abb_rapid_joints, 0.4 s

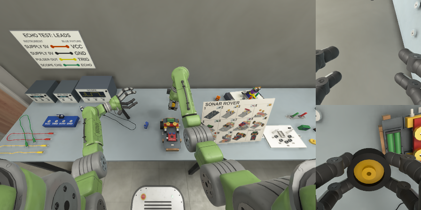R joints -9 26 29 59 57 -141 -105, 616 -97 959, 5 5 -100, -98 17 -4, 37, tips 19 -25 146, 18 27 146, -18 27 146, -18 -26 146. L joints 22 -6 55 37 115 -93 -63, 630 154 1022, 56 -83 -6, -7 2 -100, 74, tips 18 45 146, 18 -45 147, -18 -44 147, -18 45 147. Torso joints 758. Base. Head 0 52. Camera 111 2 1597, 62 0 -79, 0 -100 0
T_ROB_R: MoveAbsJ [-9.5,25.8,28.7,58.7,57.3,-141.3,-105.1], vmax, fine, tool0;
T_ROB_R: g_MoveTo 36.6;
T_ROB_R: Set_thumb [19.0,-25.3,146.3];
T_ROB_R: Set_index [18.4,27.3,146.1];
T_ROB_R: Set_middle [-18.4,27.5,146.2];
T_ROB_R: Set_ring [-18.4,-26.3,146.2];
T_ROB_L: MoveAbsJ [21.8,-5.6,55.3,36.6,115.1,-92.5,-63.2], vmax, fine, tool0;
T_ROB_L: g_MoveTo 74.2;
T_ROB_L: Set_thumb [18.0,45.2,146.5];
T_ROB_L: Set_index [18.4,-45.0,146.9];
T_ROB_L: Set_middle [-18.4,-44.4,146.9];
T_ROB_L: Set_ring [-18.4,44.8,146.5];
Set_torso [757.5];
Set_base [0.0,0.0,0.0];
Set_head [0.0,51.7];

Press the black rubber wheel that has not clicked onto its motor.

T_ROB_R: MoveAbsJ [-9.7,17.3,34.2,66.6,54.8,-124.4,-77.8], vmax, fine, tool0;
T_ROB_R: g_MoveTo 22.2;
T_ROB_R: Set_thumb [18.6,-11.5,141.7];
T_ROB_R: Set_index [18.4,7.3,140.3];
T_ROB_R: Set_middle [-18.4,7.6,140.5];
T_ROB_R: Set_ring [-18.4,-7.3,140.5];
T_ROB_L: MoveAbsJ [19.8,-7.3,49.4,42.2,122.3,-83.8,-87.3], vmax, fine, tool0;
T_ROB_L: g_MoveTo 74.7;
T_ROB_L: Set_thumb [18.0,45.4,146.5];
T_ROB_L: Set_index [18.4,-45.5,146.8];
T_ROB_L: Set_middle [-18.4,-44.6,146.9];
T_ROB_L: Set_ring [-18.4,44.6,146.5];
